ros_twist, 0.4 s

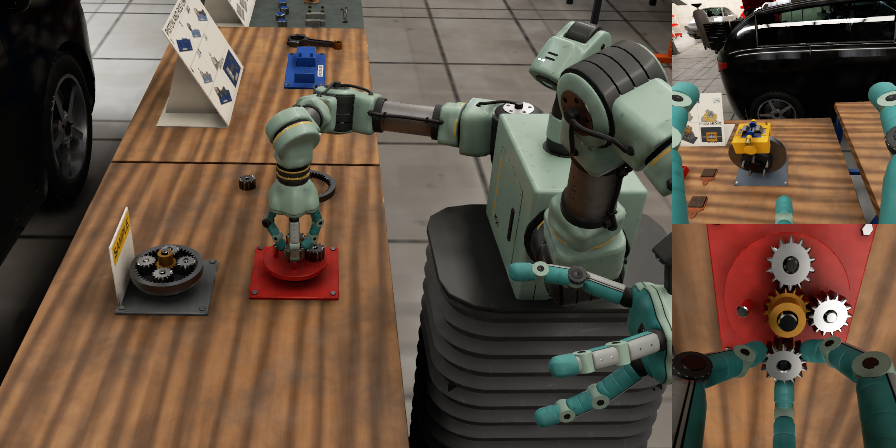R 465 -90 949, 0 0 -100, -89 46 0, 32, tips 0 -24 146, 22 11 146, -20 12 145. L 218 590 1301, 98 3 -19, 11 -89 44, 142, tips 0 82 147, 71 -41 147, -71 -41 147. Base. Camera 432 1140 1793, -3 -84 -54, -100 2 2

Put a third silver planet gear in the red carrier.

right_twist: {linear: {x: -0.001, y: 0.001, z: -0.026}, angular: {x: 0.00, y: 0.00, z: 0.00}}
right_gripper: {position: 0.017}
right_thumb: {thumb_x: 0.000, thumb_y: 0.000, thumb_z: 0.000}
right_index: {index_x: 0.003, index_y: 0.000, index_z: 0.000}
right_middle: {middle_x: -0.003, middle_y: 0.000, middle_z: 0.000}
left_twist: {linear: {x: 0.000, y: 0.000, z: 0.000}, angular: {x: 0.00, y: 0.00, z: 0.00}}
left_gripper: {position: 0.142}
left_thumb: {thumb_x: 0.000, thumb_y: 0.000, thumb_z: 0.000}
left_index: {index_x: 0.000, index_y: 0.000, index_z: 0.000}
left_middle: {middle_x: 0.000, middle_y: 0.000, middle_z: 0.000}
cmd_vel: {linear: {x: 0.000, y: 0.000}, angular: {z: 0.000}}
